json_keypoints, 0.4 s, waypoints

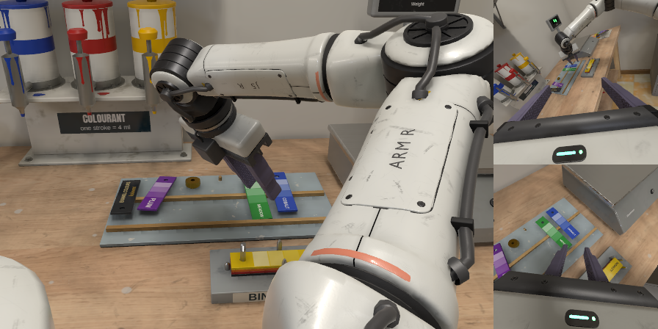R 566 -417 101, 26 -51 -82, -89 -45 -1, 42. L 362 15 279, 39 -84 -38, -91 -29 -30, 128. Camera -45 -192 458, 85 -28 -44, -31 -95 1
{"right": {"points": [534.1, -356.6, 199.8, 593.2, -403.4, 101.4, 538.0, -431.2, 100.9]}, "left": {"points": [315.0, 115.4, 325.0, 294.2, -6.5, 257.3, 429.0, 35.9, 301.1]}}

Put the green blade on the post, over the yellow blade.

{"right": {"points": [573.1, -390.7, 195.7, 648.9, -409.6, 99.5, 610.7, -458.2, 98.8]}, "left": {"points": [315.1, 115.5, 324.9, 294.2, -6.4, 257.2, 429.1, 36.1, 301.0]}}
